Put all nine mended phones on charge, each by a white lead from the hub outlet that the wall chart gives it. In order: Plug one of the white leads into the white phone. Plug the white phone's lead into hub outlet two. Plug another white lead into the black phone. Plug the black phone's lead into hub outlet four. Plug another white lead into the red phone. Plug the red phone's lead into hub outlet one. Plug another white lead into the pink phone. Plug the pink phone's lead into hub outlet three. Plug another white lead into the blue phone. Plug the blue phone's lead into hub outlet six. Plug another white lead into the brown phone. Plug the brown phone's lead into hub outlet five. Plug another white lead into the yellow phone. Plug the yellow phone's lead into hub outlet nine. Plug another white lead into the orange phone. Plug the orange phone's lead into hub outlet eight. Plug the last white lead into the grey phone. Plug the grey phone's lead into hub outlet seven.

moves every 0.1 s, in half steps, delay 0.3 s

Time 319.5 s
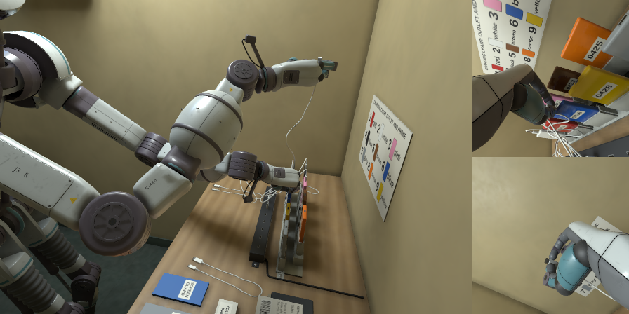C526 R561522455563492578578500437002t525542633i528573635m509556578e445589356 L552635464530574560405527515000t519450652i526430655m509444579e419616502

L500494502
L500488502498500500500t503487496i501515494
L494482501488500502500
L490480501479500505500
L494486503477500507500
L499492506479500505500
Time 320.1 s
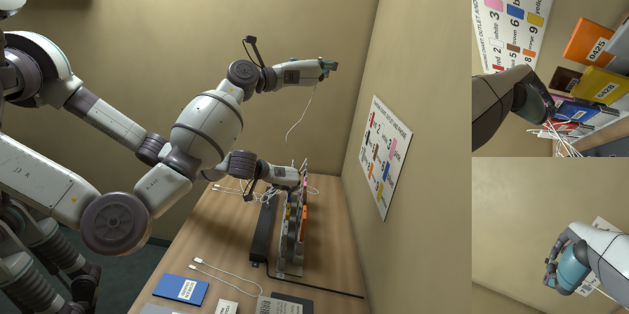C526 R561522455562492578578500437002t525542633i528573635m509556578e446589356 L552634464530575559405527514000t519451652i525430655m509444579e419616503

L501498504486500504500
hold
L502500500
hold
hold
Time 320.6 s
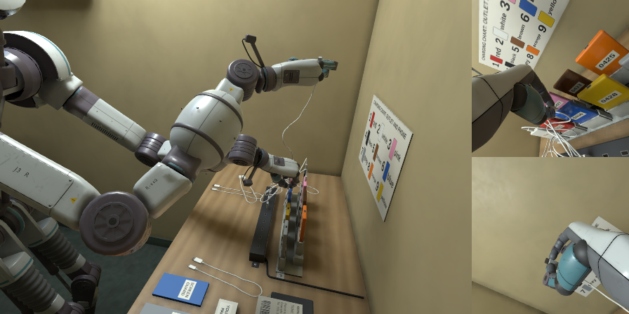C526 R561522455562492578578500437002t525542633i528573635m509556578e445589356 L551631464526585545404525510000t519451652i524430655m509444579e418617504

L502506498500496502500
L506510497503492504500
L508512497503490504500
L508512497503490504500
L506510499500494502500
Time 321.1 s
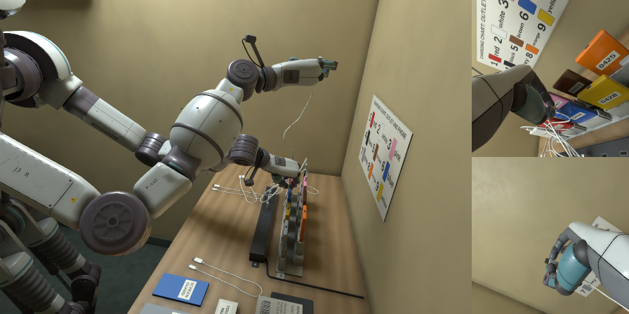C526 R561521455563492578578500437002t525542633i528573635m509556578e445589356 L552632464524585547403523507000t519451652i524430655m509444579e420616502

L507506503496498503500
L505506507
L505504505
L503506504
L503506504
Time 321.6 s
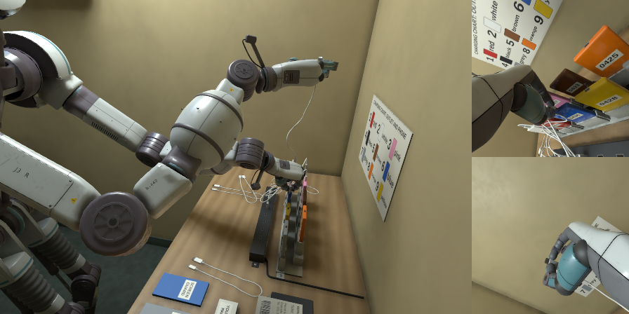C526 R561522455563492578578500437002t525542633i528573635m509556578e445589356 L553634465519586547402521502000t519451652i524430655m509444579e421614499

L503506506502502498500
L501506504506500497500
L498508500516500496500
L499508494523500495500
L497512490527500494500
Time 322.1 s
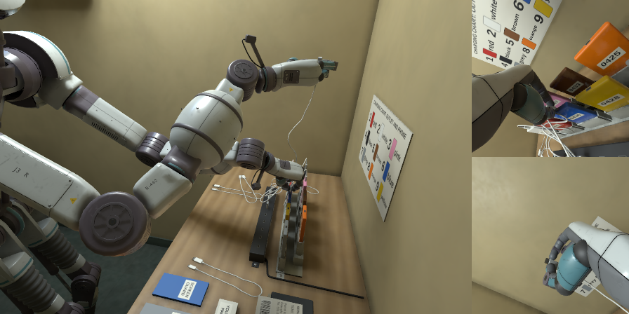C526 R561522455563492578578500437002t525542633i528573635m509556578e445589356 L554635466521585549402522503000t518451652i524430655m509444579e421614499

L497512490525500492500
L499510496516500496500
hold
hold
L500506502
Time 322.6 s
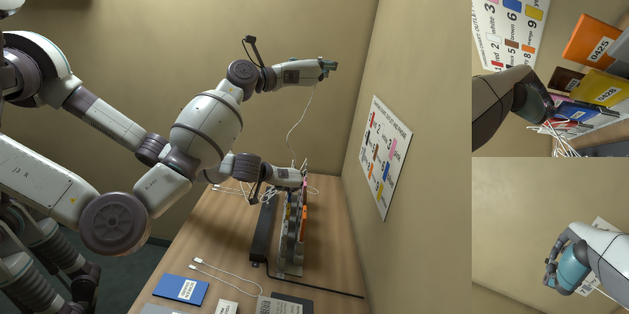C526 R561522455563492578578500437002t525542633i528573635m509556578e445589356 L553636464525572564404526508000t518451652i524430655m509444579e421614497

hold
hold
hold
hold
hold
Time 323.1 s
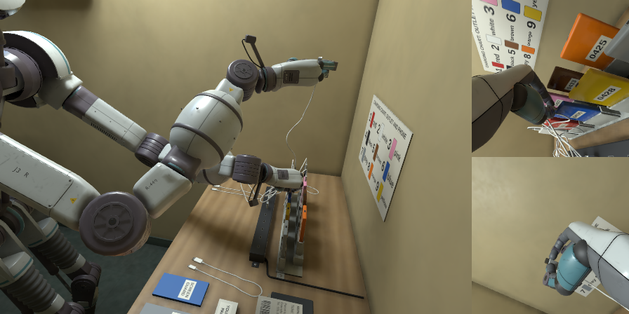C526 R561522455563492578578500437002t525542633i528573635m509556578e445589356 L553636464525572565404526508000t518451652i524430655m509444579e421614497

hold
hold
L499506504500496498500e502498502
L498506502499492496500e502498498
L498508502
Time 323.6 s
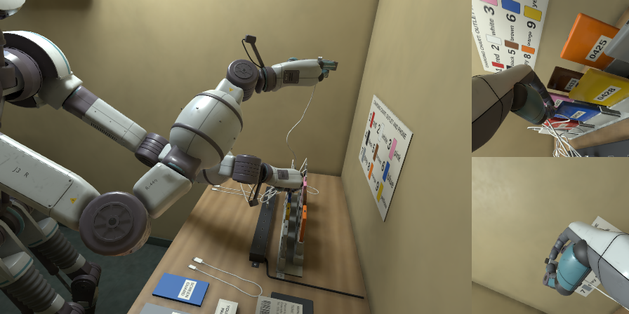C526 R561522455563492578578500437002t525542633i528573635m509556578e445589356 L553636464525572565404526508000t518451652i524430655m509444579e421614497

L496508501500496498500
L496510501
L500510498
L500512502500500500500
L501512504
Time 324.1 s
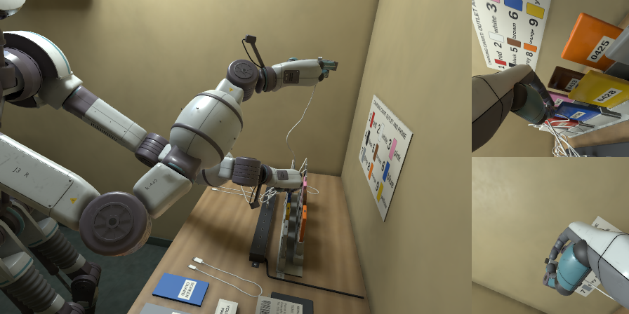C526 R561522455562492578578500437002t525542633i528573635m509556578e445589356 L552636464524572565404529504000t518450652i524430655m509444579e422614496

L501512504498498500500
hold
L501510504500500500500
hold
hold
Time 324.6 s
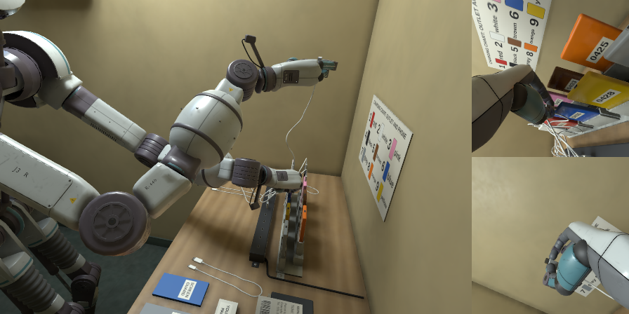C526 R561522455563492578578500437002t525542633i528573635m509556578e445589356 L553636464524572565405530503000t517450652i524429655m509444579e421614496

L501512506501498504500
L501514506501494506500
L501516504
L501518504
L501518506498498500500
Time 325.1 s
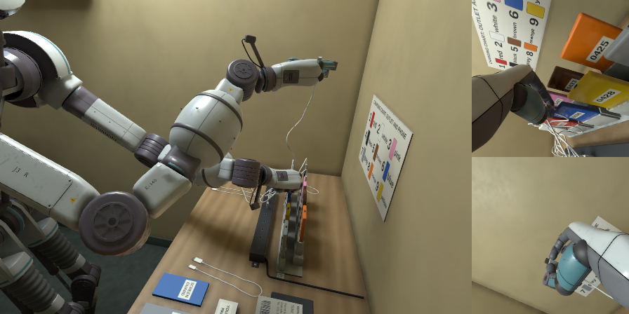C526 R561521455563492578578500437002t525542633i528573635m509556578e445589356 L553636464523572566404529502000t517450652i524429655m509444579e422614495

L501518508
hold
L501516508500498502500
L501516508
hold
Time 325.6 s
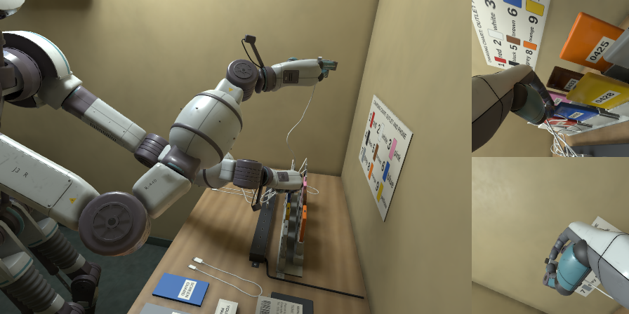C526 R561521455563492578578500437002t525542633i528573635m509556578e445589356 L553637464522572566404529501000t516449652i524429655m509444579e422614494

hold
L501508506500500500500i503516494
L501500504t507493498i502511496m500500502
L503500504t506504500i500500499m500500506
Lt505511501i499493500m500503510
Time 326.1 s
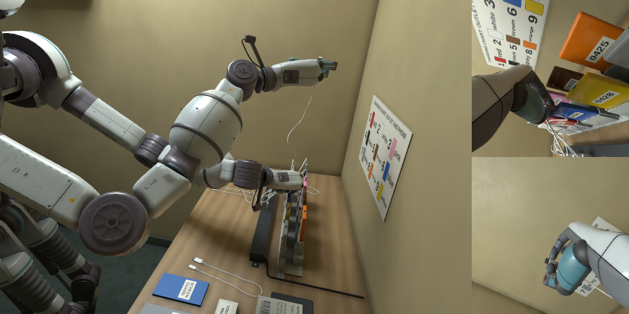C526 R561522455562492578578500437002t525542633i528573635m509556578e445589356 L553637464522572566404529500000t516449652i524430655m509444579e422614494

L500498502500502502500t504511501i499492500m500501511
L498494500499506506500t502509501i499492501
L500488498497510508500t500503501i499497501m500500503
L502486500497514510500m500500502
L502486502498514512500i500501500
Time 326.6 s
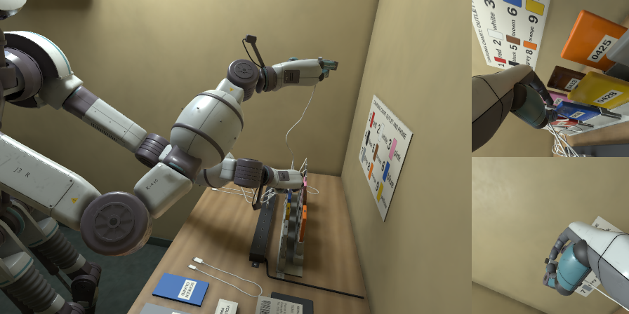C526 R561521455562492578578500437002t525542633i528573635m509556578e446589356 L553636464522572565404527502007t522462653i524422655m509446591e422614495

L500486502496514513500
L500488498497512510500
L500492500499508506500
L500496500499504504500
hold
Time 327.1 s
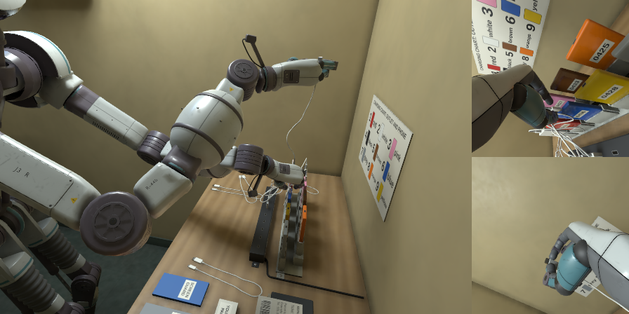C526 R561521455562492578578500437002t525542633i528573635m509556578e445589356 L553632464522576561403517514007t522462654i523422655m509446593e423612499

hold
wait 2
L498502498t500497500i500503500
L497504496t500493500i501506500
L498504498
Lt500494500i501506500
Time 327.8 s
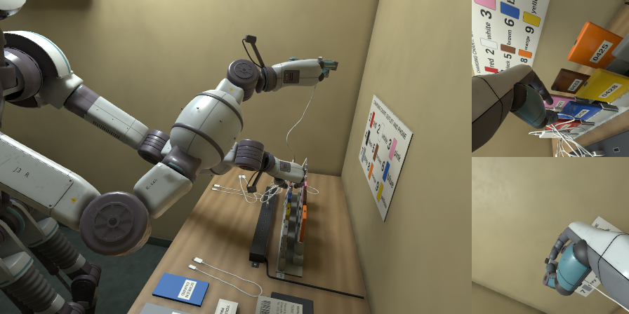C526 R561522455563492578578500437002t525542633i528573635m509556578e445589356 L553631464522577560402516516007t522462654i524422655m509446593e423612500

Lt500494500i501506500
Lt500494500i501506500
Lt500497499i500503499
Lt500492498i501508498m500500498
Lt501488496i502512496m500501496
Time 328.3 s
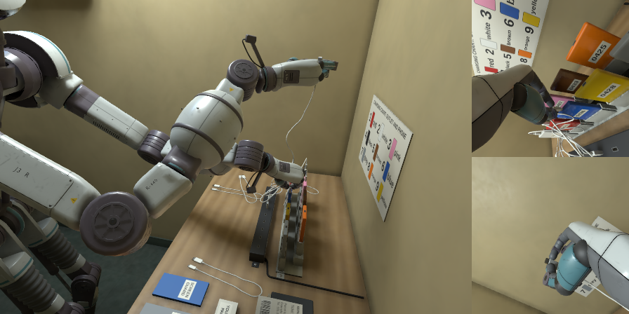C526 R561522455562492578578500437002t525542633i528573635m509556578e445589356 L553631463522577560403516516000t522454654i525430656m509446593e423612500

L500502500t501487496i502514496
Lt501487496m500500496
Lm500500496
Lm500500496
Lm500500496
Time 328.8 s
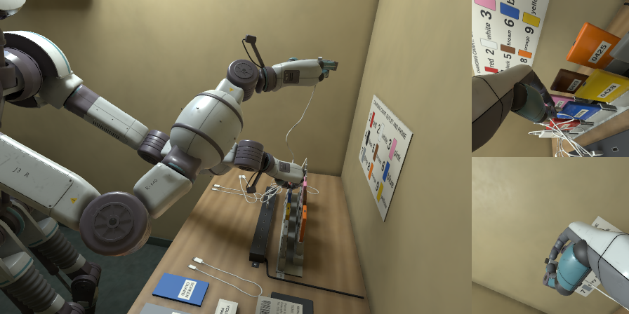C526 R561522455563492578578500437002t525542633i528573635m509556578e445589356 L553631463522577560403516516000t521452654i525431656m509447589e423612500

Lt502483494i503517494m500500496
L502502500t502481493i503519493m500500496
L502504500
L500506500m500499498
L498510502498498498500t503482494m500499498
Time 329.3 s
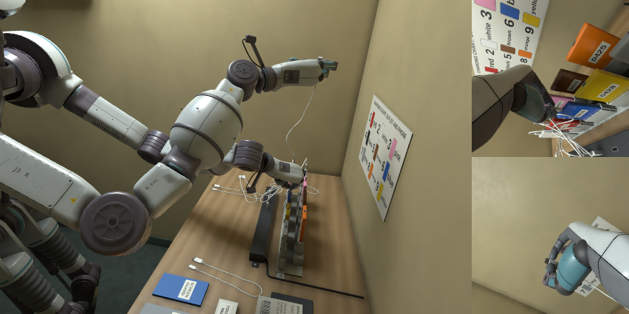C526 R561522455563492578578500437002t525542633i528573635m509556578e445589356 L553631463522577560403516516000t521452654i524432656m509447583e423612499

L496514503497498494500m500498498
hold
L499514504
hold
hold
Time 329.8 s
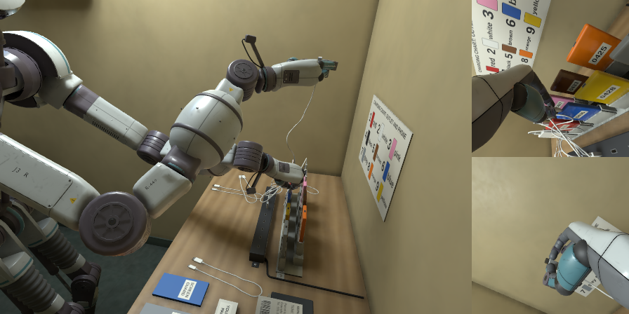C526 R561522455563492578578500437002t525542633i528573635m509556578e445589356 L552632463524577559403519515000t519451653i524432656m509445579e422613500

hold
hold
L503516508500494502500
L503520510501490504500
L503524510501492504500
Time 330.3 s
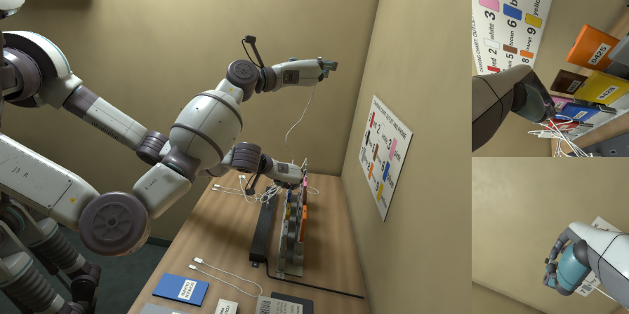C526 R561522455563492578578500437002t525542633i528573635m509556578e445589356 L552632463524577559403519515000t519451653i524432656m509444579e422613500

L501526508500494502500
L501526508
L501522506
L501522506500500500500
L501522508
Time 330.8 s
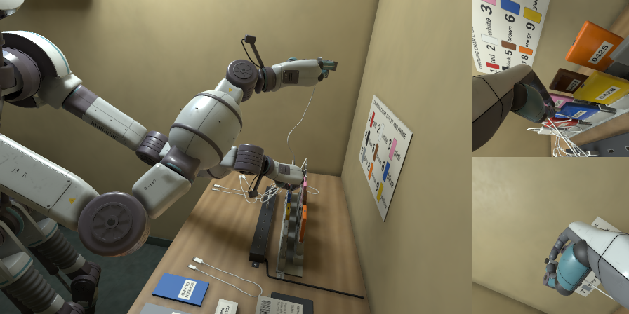C526 R561522455563492578578500437002t525542633i528573635m509556578e445589356 L552633463520577561402519509000t518450653i524431656m509444579e423613497

hold
hold
hold
L503514506499502504500t507486496i503517494m500500501
L503510504501506504500t506498498i501506497m500501506
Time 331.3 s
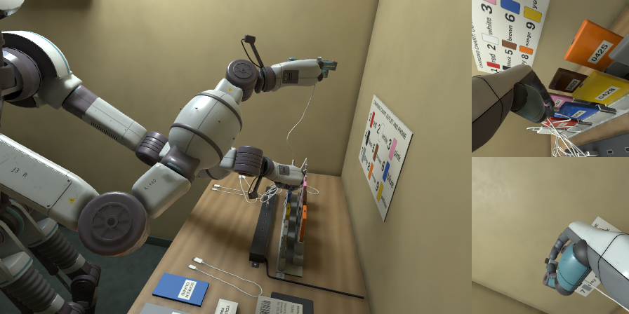C526 R561522455563492578578500437002t525542633i528573635m509556578e445589356 L552634463521576561402520509000t516450653i524431656m509444579e423613497

L503506504501508504500t505512500i499492499m500501511
L500502500501506504500t505516501i498484500m500499509
L499496494500504502500t504516501i499487499m500500507e503494508
L496492488t501508500i499494499m500501504
L491490483498500500500t500502500m500500502
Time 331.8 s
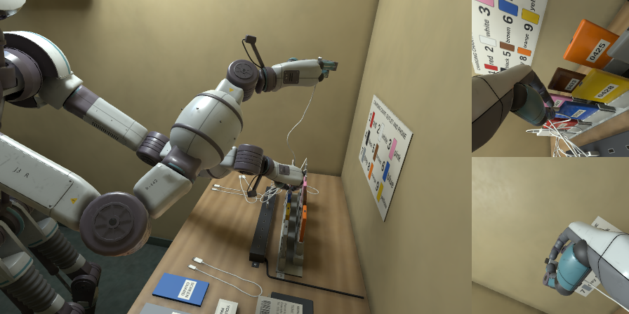C526 R561522455562492578578500437002t525542633i528573635m509556578e446589356 L553634464522577560402517514004t521459653i523423655m509445589e422613499

L483488480496500501500i500501500m500500501
R500506500 L465484485490502497500
R500508500 L443484496481504497500
R500510502 L415482512471504494500
R498506502 L397478525464504491500e425554582
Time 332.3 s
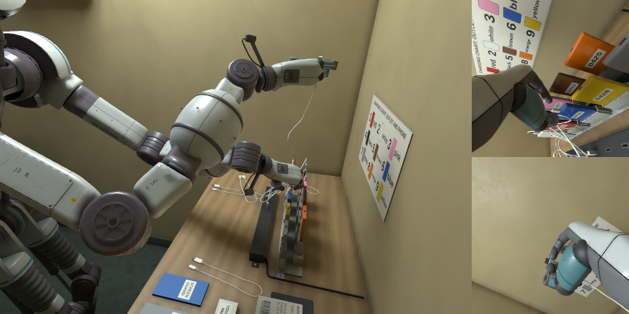C526 R561521455563492578578500437002t525542633i528573635m509556578e445589356 L549630459524579557403519514014t522466653i523418654m509446592e421614500

R498510502 L389480532460504492500e416552591
R497512505 L394480536458504492500e406552578
R495520505500502500500 L408486534454504492500e404550560
R491518505500504500500 L428484533450504493500
R485526508498506502500 L448484532447504494500
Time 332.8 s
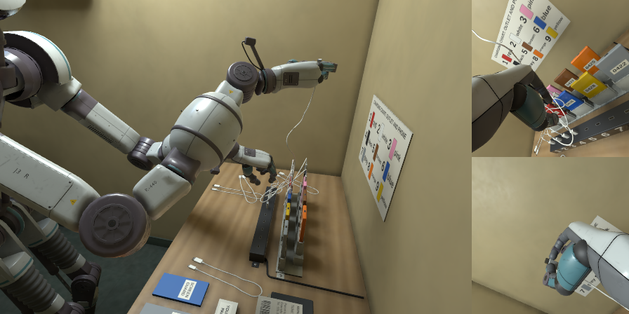C526 R561524455562493578578500437002t525542633i528573635m509556578e445590356 L522624464533590527406531511014t522466653i523418654m509446593e400629519

R482532513498508502500 L462486532442502492500
R480532517500508500500 L468488531440502493500
R480530517500508500500e488524518 L470488531440502493500
R480532515500508500500e490522514 L472488530443500494500
R480530513498508500500 L474490530441500494500
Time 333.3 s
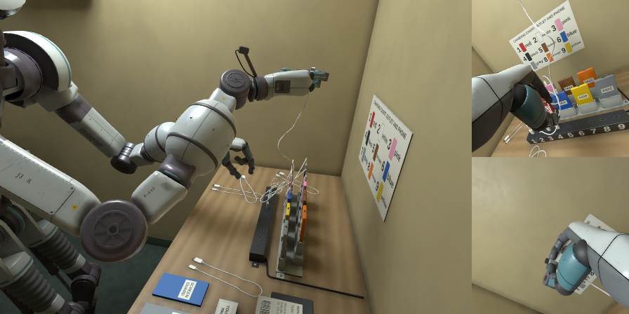C526 R556531458567493574574500433002t525542633i528573635m509556578e442597359 L508620469541589479409541495014t522466653i523418654m509446593e376639529

R480534513498508502500t502508496 L474494528441500494500
R480528515500508502500 L474490528441500494500
R478532515500508500500i500492497 L475490526441500494500
R476536514500508500500 L477494526439500497500
R472538514500508502500e484524514 L485496522439500497500
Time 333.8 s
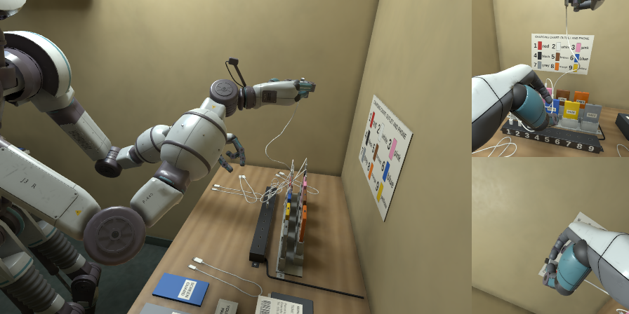C526 R551539461572495569569500428002t526542633i528573635m509556578e439603364 L501615475545563436411537474014t522466653i523418654m509446593e356645531

R469542513498510502500 L493496519441500496500
R464548513498510500500 L500496514441500496500
R458554514498510500500e472540516 L506494513439500495500
R456554515498512502500e472538516 L510494511439500495500
R455552513498512502500e470536518 L512496510441500496500e495508479
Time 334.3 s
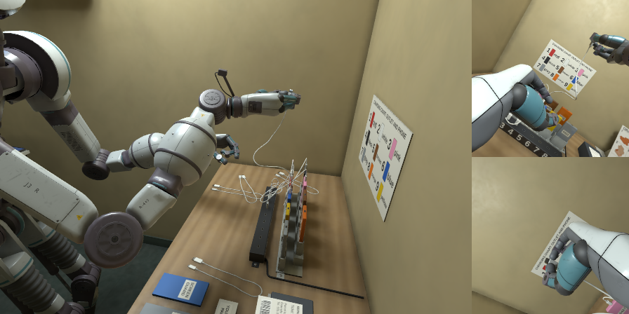C526 R543550464578496563563500422002t526542633i527573636m509556578e433611368 L497611479546519413412521458014t522466653i523418654m509446593e344648530

R455552513500512500500e468536519 L511496508441502496500e499524425
R455556513500510500500e466536519 L511496506443502496500e501532385
R455556513498510502500e466536519 L510494503443500494500e506528378
R455554513498512502500e467532521 L512490502442500492500e515520366
R456558515498512502500e466532519 L512492500442502492500e521514353
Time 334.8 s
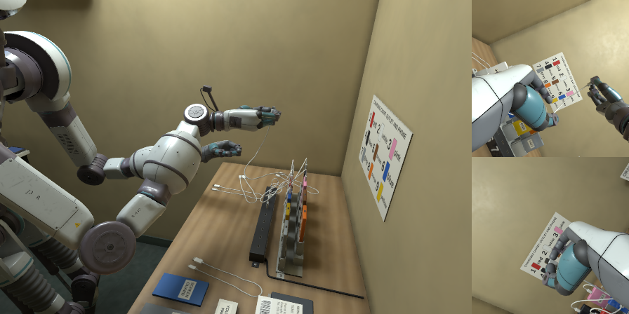C526 R531565467584498555555500416002t526542633i527573636m509556578e425622373 L500607483544468416411499454014t522466653i523418654m509446593e343652516

R458558514500510502500e466530519 L512488496444502492500e523504365
R465554511500508500500e470526515 L516486486449502493500e523496396
R475546508498508500500e475520510 L519482475454502492500e527492419
R485538506e482514505 L521480467463500493500e525492434
R492528503 L521482465473500496500e522490444
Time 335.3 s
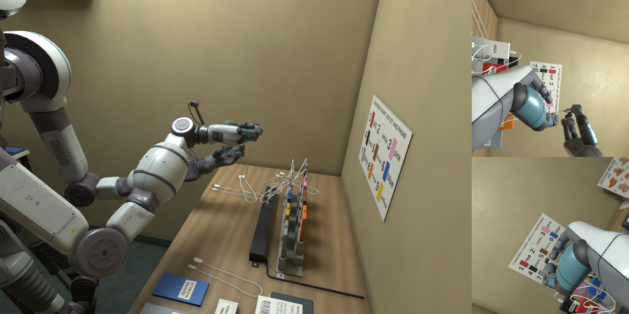C526 R519579470589499546546500411002t526542633i527573636m509556578e416630377 L503602483539427443410482460014t522466653i523418654m509446593e348655484

R498518500 L516486469483500496500e519492461
R500512500 L509490480490500497500e511496478
L505498491
hold
hold
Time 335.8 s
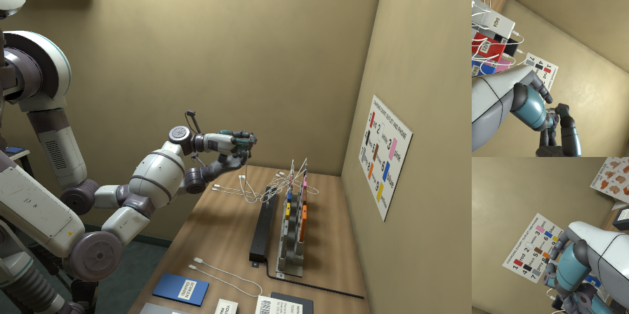C526 R517586470590500544544500410002t526542633i527573636m509556578e413632377 L507597476535415462409478465014t522466653i523418654m509446593e354653471

hold
hold
L506500497497500508500t500498500
Rt500508497i501492496 L513502494496498515500t500495500i500503500e493504519
L518498487496498517500e498502527
L523494480495498519500i501504500e506502525
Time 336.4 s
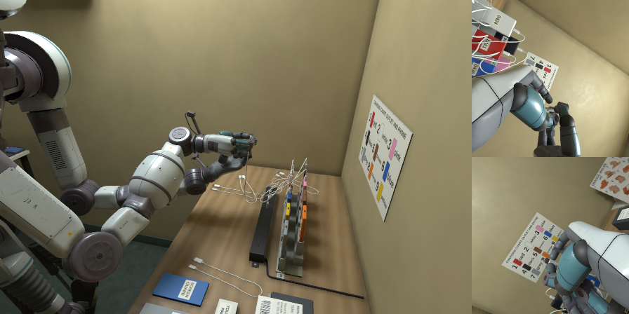C526 R517587471590500544544500410002t526542633i527573636m509556578e413632377 L508597476536415462409477465014t522466653i523418654m509446593e354653471

L523486480498500512500t500497499
L517482481t499501500i500500501
L510480488500500502500t499500500i499500500e511498508
L503488493t499497499i500506498m500500498e505498509
L499492496t498505501i500501500m499500500
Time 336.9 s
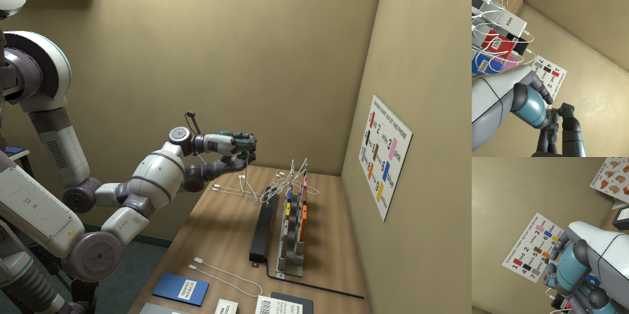C526 R517587470590500545545500410002t525542633i527573636m509556578e413632377 L514596472547419465413464466004t522459652i524422655m509446593e356653476

Lt498507502
Lt498509502
Lt498509502m500500501
L501494496
Lt498509502
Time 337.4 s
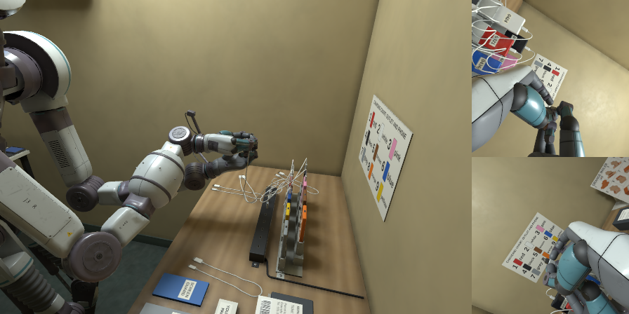C526 R517586470589500545545500411002t525542633i527573636m509557578e413632377 L515594472548419465413464466003t522457652i523423655m508446592e356653478

Lt498503501i500502500
L499494492496500501500t499496500i500506500
L498494488494500501500i501506500
L500494488496498503500t499501500i501506500
Li501506500
